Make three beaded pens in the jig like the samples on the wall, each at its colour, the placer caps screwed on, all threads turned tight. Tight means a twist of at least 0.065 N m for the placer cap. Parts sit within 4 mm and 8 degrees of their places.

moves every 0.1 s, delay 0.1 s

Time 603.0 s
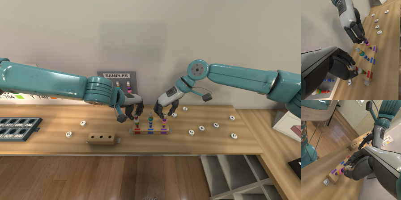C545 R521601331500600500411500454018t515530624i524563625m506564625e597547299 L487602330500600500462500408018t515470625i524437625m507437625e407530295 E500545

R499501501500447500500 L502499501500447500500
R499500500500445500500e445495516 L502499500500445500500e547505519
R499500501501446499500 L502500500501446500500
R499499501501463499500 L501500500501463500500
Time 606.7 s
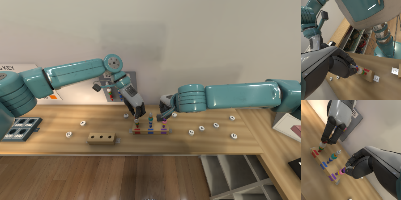C545 R521602330500600501473499596006t515537624i524556625m507559625e600546298 L488602331500600500418500557005t516463624i524442625m506444625e418546301 E500545

R501499500499487500500t500499500i500501500m500501500 L499499500500496500500t500501500i500499500m500499500
R501499500500471499500t500499500i500501500m500502500 L500499500500494500500t500502500i499499500m500498500
R502500500500459500500t500498500i500502500m500502500 L500499500500487500500t499502500i499498500m500498500e489494496
R501500500499457500500t500498500i500503500m500503500e517487490 L500500499500475500500t500502500i500498500m500497500
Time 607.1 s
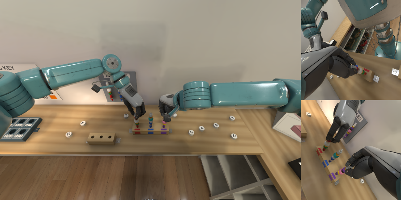C545 R521602330501600500446501584009t514535624i524557625m507561626e607544294 L487602331500600500413500550009t516465624i524440626m506442625e415545299 E500545

R501500501499459500500t500497500i500503500m500503500e507484496 L499500499500466500500t499504500i500496500m500494500
R500499502500461501500i500504500 L499500499500463500500t499504500m500495500
R500499502501462501500t501498500i500504500 L500499499500462500500i500499500
R501500501500462500500t501498500e491505506 L501499499500463500500e485475491
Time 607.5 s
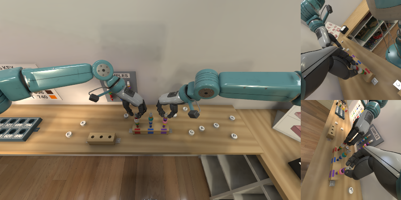C545 R521601330501600500405500533016t514532624i524562625m507564626e608540293 L487601331499600500400499496018t516469624i524436626m506436625e405540294 E500545

R500500500500465500500m500500499 L500500499500466499500
R499500500500467500500 L500500499500469499500e498473496
R499501500500468500500 L500500499500469500500
R499500500500467500500 L501500499500468500500
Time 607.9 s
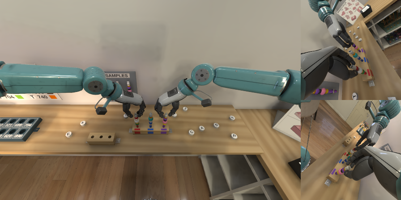C545 R521602331500600500401500483018t515530624i524563625m507564625e602545297 L487602330499600500413499450018t515469624i524436626m506436625e403530293 E500545

R500501500500466500500 L501501499500466500500
R500500501500463500500e469503514 L500500500500463499500e507506506
R499500501500458500500 L501499501500458499500
R499500501500453499500 L502499501501454499500
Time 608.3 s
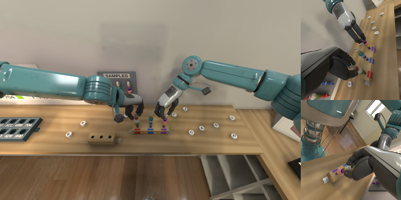C545 R521601331500600500425500434018t515530624i524563625m507564625e588547303 L487602330499600500452499412018t515469624i524436626m506436625e407531295 E500545

R499500501500451499500 L501499500501451500500e535506518
R499500501500457500500e455495508 L501500500500451500500
R499500500500475500500 L501500501500451500500
L502500500500457500500
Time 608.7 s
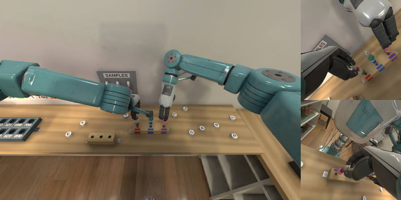C545 R521601331499600499472499404018t515530624i524563625m507564625e571546306 L488601330500600500513500401018t515469624i524436626m506436625e422534302 E500545

R501501500501499499500 L502501499500475501500
hold
hold
hold
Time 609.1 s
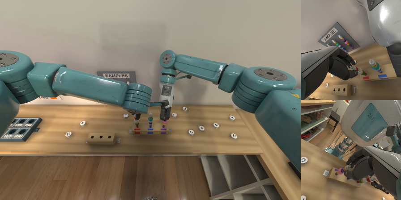C545 R521601331500600500475500403018t515530624i524563625m507564625e571546306 L488601330500600500543501410018t515469624i524436626m506436625e428536304 E500545

R501500501500502500500t500503500i500496500m500497500 L499500499500502500500t500496500i500505500m500504500
R502500501500504500500t500504500i500495500m500496500 L499500499500504500500t500495500i500507500m500505500
R502500501500505500500i500495500m500496500 L499500500499505500500t500495500i500507499m500505500
R501501500500506500500t500504500i500496500m500496500 L500500500499506500500t500496500m500505500
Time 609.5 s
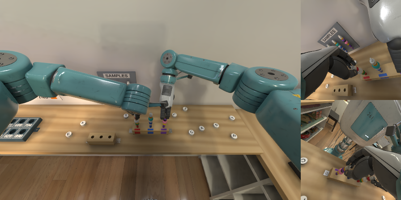C545 R521601331500600500471500404012t515533624i524559625m507561625e572546306 L488602330499600500539501408010t515466624i524441626m506440625e427536303 E500545

R500501500500510500500m500496500 L500501500500511499500t500494498i499504499m500502499
R500501500500518500500t500501500m499500500 L499501500500518500500t501491497i499505498m500503498e483494495
R500501499500533500500t501505498i499496498m500499499 L499501500500532500500m500502498
R501501499501546500500t502510497i498495498m500497498 L500500500500546500500t501491497i499507498m500504498e460492485
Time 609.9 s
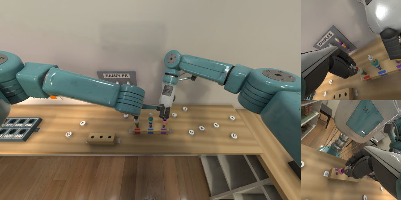C545 R521602332501600500451500413008t515535624i524557626m506559625e581547305 L488602330500600500518500402006t516464624i524443626m506443625e420535301 E500545

R501500499501552500500t502511496i498495498m500495498e553498484 L499500500500553500500t500490497i499508498
R500500499500553501500t502512496i498495498m499494497 L498500500500553500500t499488496i498510497m500505498
R499499499500547501500t503514495i499494498m499493497e540491482 L498500500499547499500t498487495e476489484
R500499499500540501500m500492496 L499500501499541499500t497489496e490481491
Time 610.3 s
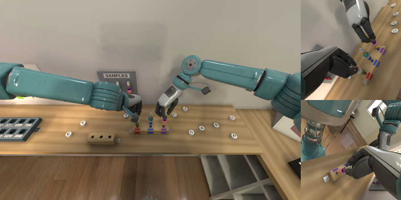C545 R521602331501600500405501470005t513537623i523556625m506559625e600545298 L487602330499600500446499416003t518462624i525443626m506444624e405530294 E500545

R500499500500536501500t505514495i499493497m500491496e520480489 L500500501500537499500t497490497m500503499
R500500500500534501500 L500500501500533500500t497493498i498508497m500502500
R500499499500531500500t506514495i498494498 L500500502500530500500t496495498i498507497m501499500e500504501
R500499499500529500500 L500499502500529500500i498506498m501498501e496526502
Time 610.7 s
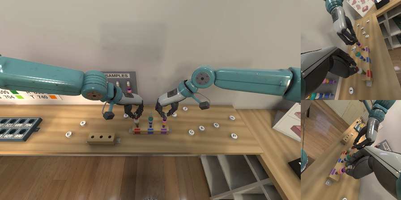C545 R521602331501600500404501527004t512538623i524555624m506559625e606537294 L487602330499600500409499458004t518463624i525443626m506446624e405526293 E500545

R499500499500531500500e504496497 L500499501500531500500t496495498e495539502
R499500498500535500500e504516498 L500500501500536500500e504544505
R499500499500539500500e501531500 L500500501500539500500i499508497
R500500501500544501500e491531505 L500500500500544500500e525525513
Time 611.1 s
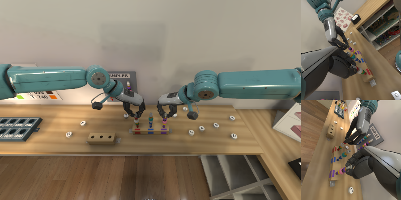C545 R521602330501600500423501564004t513538623i524555625m506559625e608542294 L487602331500600500400500500006t515463624i524441626m506444625e407542295 E500545

R500499501501550501500t507513495 L500500501501550500500
R499499501501540500500 L500500501500540499500t499493498i498506498m500501499
R499499501501519500500 L500499500500519500500
hold
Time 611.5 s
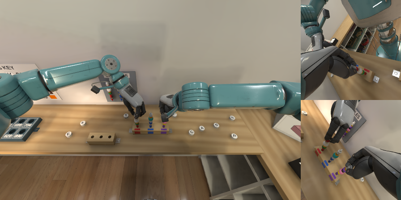C545 R521602330500600500473500596004t513538623i524555625m506558625e601548297 L487601331501600499418501557006t516463624i524443626m506443625e418548300 E500545

R500499500500501500500 Lt498492498i498507498
R500499500t508514496 L500500500t499491497i498508497m500502499
Rt508513496 Lt499490497
R500499500500499500500t504506498i499497499m500496498 Lt499496499i500504499m500501500
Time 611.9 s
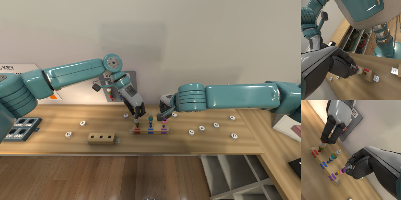C545 R521602330500600500474500596004t513538623i524555625m506559625e600548297 L487602331500600500418500557005t516463624i524442626m506443625e418547300 E500545

R501498500500498500500t499500500i500501500m500501500 L500499500500498500500t500501500i501500500m500499500
R501498500500496500500t499499500 L499499500500495500500t500501500i500499500
R501498500500493500500t500499500i500502500m500501500 L499499500500492500500t500502500i499498500m500498500
R501499500500481500500t500498500i500502500m500501500 L499500500500481500500t500502500i499498500m500498500e483494493
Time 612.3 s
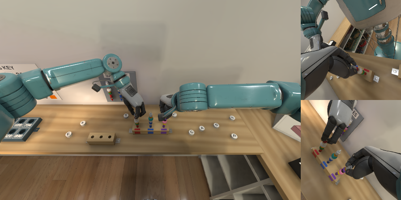C545 R521601330500600500469500595008t512536624i524556625m506561625e602547297 L487601331500600500415500553009t516465624i525440626m506442625e416547300 E500545

R501500500500465500500t501497500i500503500m500503500 L500500499500465500500t500504500i499497500m500497500
R501500500499457500500t501498499 L500499499500457500500t499504500i500496499m500495500
R501501500499457500500t501499500i500504500m500501500e511485494 L500500498500458500500m500497500
R500500501500459501500t501498500i500504500 L500500499500460499500e481480489
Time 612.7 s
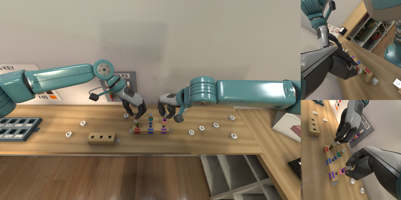C545 R521601330501600499427501568013t513533623i524559625m507563625e608543293 L487602331499600500400499505016t516469624i524437626m506437625e405543294 E500545

R501499502501462501500t501498501 L500500499500462499500i500499500
R501499501500463500500t502498501 L500499498500463499500i500501500e493487495
R500501500500463500500t501498501m500501500e488508508 L500500498500463500500i500501500
R499501501500462500500 L500500500500462500500e501504501
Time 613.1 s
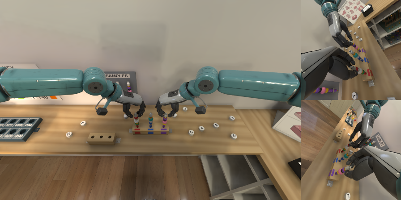C545 R521601331500600500402501519017t514531624i524563625m506563625e606543294 L487602330499600500413500451018t515469624i524436625m506437625e401536292 E500545

R499500501500460500500 L501499501500461500500
R499500500500457500500 L502500501500457499500
R499500501500454500500 L502499501501453499500
R499500501500452500500t501500500e456501518 L501500500501451500500e533506518
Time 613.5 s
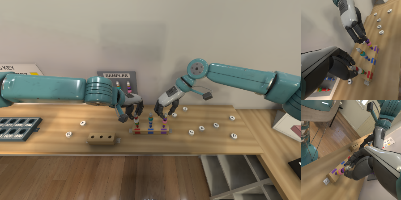C545 R521601331500600500409500459018t514530624i524563625m507564625e594548300 L487602330500600500456500410018t515469624i524437625m506437625e407541296 E500545

R499500500500451500500 L501500500500451500500
R499500501501451499500 L501500501500451500500
R499500501501455499500 L501500500500454500500e543507514
R500500501500471499500 L501500499500471501500
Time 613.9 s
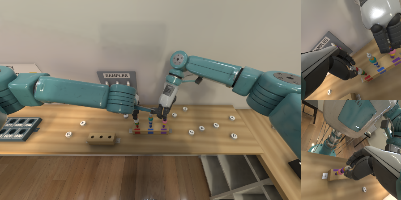C545 R521601331499600500458499409018t515530624i524563625m507564625e574547306 L488601330501600500526500403018t515469624i524437625m506437625e423544303 E500545

hold
hold
R500500500
Rt500503500i500499500m500497500 Lt500497500i500502500m500502500
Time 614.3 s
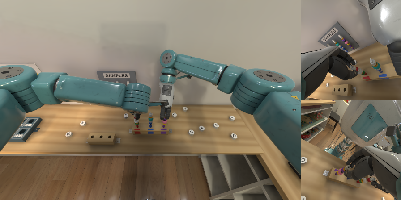C545 R521601331500600499474499403018t515530624i524563625m507564625e570547306 L488601330500600500542500409018t515469624i524437625m506437625e426544303 E500545

R501500500501502500500t500505500i500496500m500495500 L499501500500502500500t500495500i500505500m500504500
R502501501501504500500t500505500m500495500 L498501500500503500500
R501501501500505500500t500505500i500496500m500495500 L498500500500504500500t500496500i500505500m500504500
R500501500500506500500t500504500i500496500m500496500 L499500500500506500500t500498500i500502500m500502500
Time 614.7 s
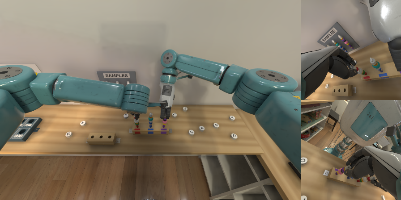C545 R521601331500600500471500404010t515535624i524560625m507559625e572547306 L487601330500600500539500408010t515465624i524441625m506440625e425544303 E500545

R500500500500510500500t500503499i499499500m500499499 L500501500500511500500t500494498i499503499m500502499
R501500500500517500500t501510496i499497498m499497497e518499497 L500501500499518500500t501487496i499505498m500504498
R501501500500531500500t502515494i498495497m499494496 L500500500499531500500t501484494i498507497m499506497
R500501499500544500500t502513495m500494497e546500488 L499500500500543500500
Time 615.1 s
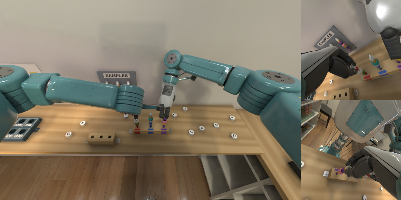C545 R521602331501600500445501417005t515538623i524559625m506557624e580548305 L487602330500600500511500401005t516462624i524442625m506442624e418543301 E500545

R500500499500550501500t502513495i498492497m500493497 L499500500500550500500i498509497m500507497
R500499499500551501500t503513495 L500500500500551499500t500486495e464491481
R500500499500548501500 L500500501500548499500i499510497
R500500499500546501500t506513495e533487483 L499500501499546500500t497486494e484484490
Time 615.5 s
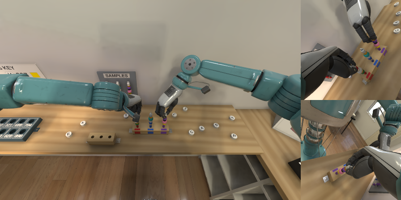C545 R521602331501600500406501467004t512539623i523558624m506558625e600547298 L487602330499600500449500414004t519461624i524441626m506444624e403539293 E500545

R500499499500542501500t507513495i499494498 L499500501499542500500t495488495m500502499
R500499498500538501500m499492496 L500500501500538499500m500503499
R499499498500536500500 L500500501500536499500t494492497i498508497m500501500
R499500498499536500500e507497496 L500499501500536500500t493493497e506519504
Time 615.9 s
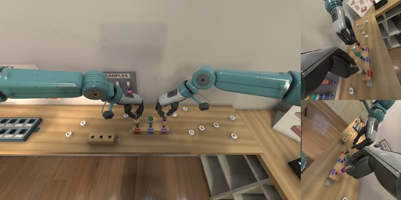C545 R521602330501600501403500526004t511539623i524557624m506558625e608540294 L487602330500600500409500458003t519462623i524441626m506445624e402536292 E500545

R499500499499537500500t509513496e504517497 L500499501500537500500i498507497m500499500
R499499500500534501500e501527498 L500500500500535499500t494493498e513523507
R500499501501522501500 L501499500500522499500
Lt499491497i499509497m500501500
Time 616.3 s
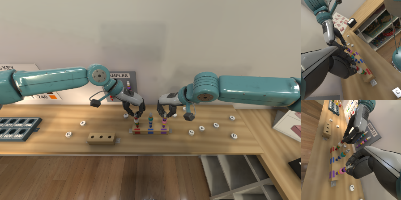C545 R521602330500600500428500569003t512540623i524557624m505558624e608547292 L487602331501600499400501508005t514463624i524441625m506444624e406545295 E500545

Lt500490497
Lt500489496i498509497
Rt510513496i498493498 Lt501488496i498509497m500502499
Rt510512496m500492497
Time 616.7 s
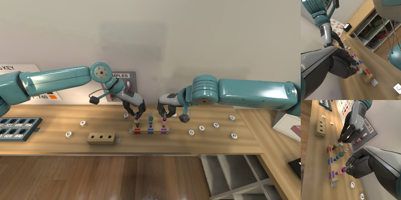C545 R521602330500600500429500570003t512540623i524557624m505558624e608547292 L487602331500600499400500508004t514462624i524441625m506444624e406545295 E500545

Rt505506498i499497499m500496499 Lt500494498i499505498m500501499
R500498500500498500500t499500500i500500499m500501500 Lt500501500i499500500m500499500
R500498500500495500500t499499500i500501500 L500500500501499501500i500499500
R500499501500493500500t500499500i500502500m500502500 L499500499501498501500t500502500i500499500m500498500
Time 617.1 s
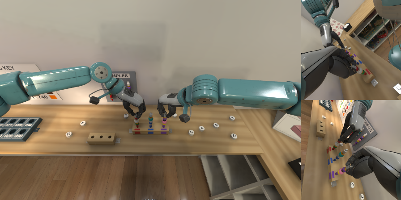C545 R521602330500600500427500569005t511538623i524558624m505559625e609547292 L487602331500600500400500508006t514463624i524440626m506444624e406545295 E500545

R500500500500483499500t501499500i500502500m500502500 L499500499500494500500t500502500i500498500m500497501
R501500500499470499500t501498500i500503500m500503500 L500500500500489500500t500503500i500497500m500496501
R500500501499462500500t501498499 L500499500500486500500t500506500i500495499m500493500
R500500502500458500500m500501500 L500499499500483500500t501506500i499497499m500494500
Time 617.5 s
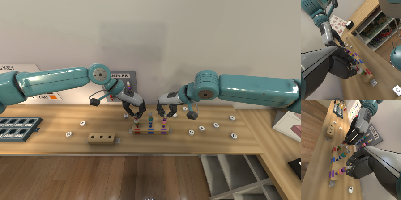C545 R521601330501600500409501542010t512536623i524561625m505561625e608546293 L487602331499600500400499496012t514466624i525437626m506440625e404543294 E500545

R500500501500457501500t501497500e485502510 L500500499500482499500i499498500
R500500500500454501500t502496501m501501500 L500500500500486499500m500498501
R499500501500450500500i499501500 L500500500500493500500
R498500501500447500500t502498501
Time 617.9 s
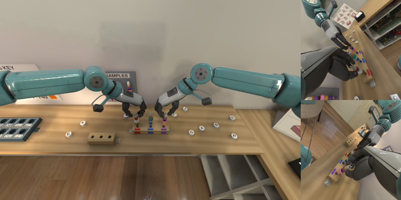C545 R521601331500600500403500477015t513532623i524562625m506563625e598548298 L487601330500600500403500474021t515471624i524434625m506435625e402541292 E500545

R499500501500446500500t501498501i500501501e450501520 L500500500t500501501
R499500500500446500500
R499500500501446499500t501499500
R499500500501457499500
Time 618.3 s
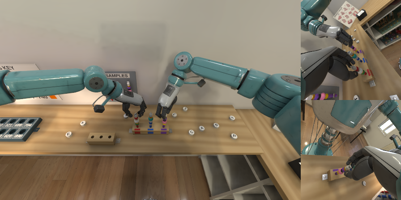C545 R521601331499600500448499415018t514530624i524563626m506563625e577549305 L487601330500600500403500474023t515472625i524434625m506435625e402541292 E500545

R500500500500479499500
R501500500500494499500
hold
hold
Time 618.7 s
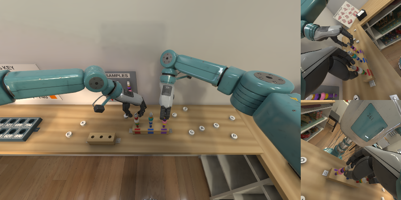C545 R521601331500600499475499403018t515530624i524563626m506563625e571548306 L487601330500600500403500474023t515472625i524434625m506435625e402541292 E500545

R499501500501502499500t500504501i500494500m500496501 L499490500500499500500t501504500i500497500m500496500
R500501500501504499500 L498480500500498500500
R501500500500505500500t500505500i500494500m500495500 L492476498500494500500i500497500e491483493
R500500500500506500500t500503499i499498499m500499499 L484479496500490500500t500501500
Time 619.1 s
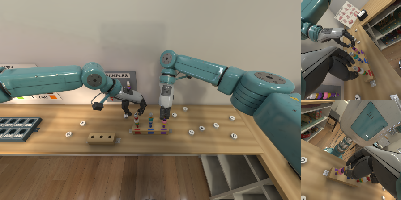C545 R521601331501600500471501404011t515533625i524558626m506560626e572548306 L487596330500600500404500472029t515475625i524432625m506431625e400537291 E500545

R500501500500511500500t500507498i499496499m500497499e511498499 L470487493500486500500
R500501500500518500500t501512496i499494498m500495498 L459495491500484500500
R501500500500531500500m500494498 L454498490500482500500
R501500500501544500500 L452498489499482500500
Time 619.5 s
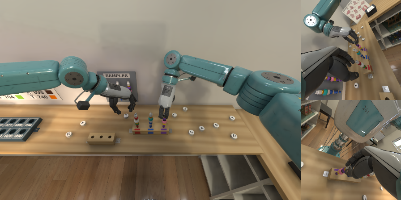C545 R521602331501600500445501417005t515536624i524556625m506558625e580549305 L470591326500600501414500449030t515476625i524431625m506431625e387534279 E500545

R502500499501550501500e552499484 L452498489499482500500
R501500499500551501500t503511497i498494498m499493497 L452498489500482500500
R501500499500551501500 L453498490500482501500
R500500499500550501500t506511497 L456498491500483501500
